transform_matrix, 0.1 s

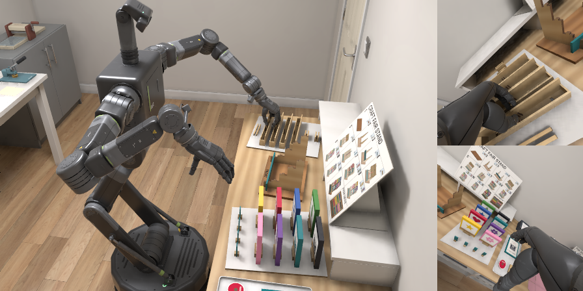R 375 -429 362, 0 0 -100, 100 1 0, 96, tips 15 -12 123, 21 106 124, 4 106 125, -13 107 122, -28 104 102. L 523 377 60, 0 0 -100, -99 13 0, 16, tips 15 -31 125, 24 -62 126, 6 -62 126, -10 -40 66, -21 -39 59. Base. Camera 563 -1367 1128, -14 81 -57, 99 16 -1
right matrix: -0.006 1.000 0.000 0.375 1.000 0.006 0.002 -0.429 0.002 0.000 -1.000 0.362; gripper: 0.096; thumb: 0.015 -0.012 0.123; index: 0.021 0.106 0.124; middle: 0.004 0.106 0.125; ring: -0.013 0.107 0.122; little: -0.028 0.104 0.102
left matrix: -0.131 -0.991 0.000 0.523 -0.991 0.131 0.001 0.377 -0.001 0.000 -1.000 0.060; gripper: 0.016; thumb: 0.015 -0.031 0.125; index: 0.024 -0.062 0.126; middle: 0.006 -0.062 0.126; ring: -0.010 -0.040 0.066; little: -0.021 -0.039 0.059
base: 0.000 0.000 0.000

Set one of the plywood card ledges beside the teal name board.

left matrix: -0.131 -0.991 0.000 0.522 -0.991 0.131 0.001 0.377 -0.001 0.000 -1.000 0.060; gripper: 0.003; thumb: 0.015 -0.038 0.125; index: 0.024 -0.054 0.126; middle: 0.006 -0.056 0.126
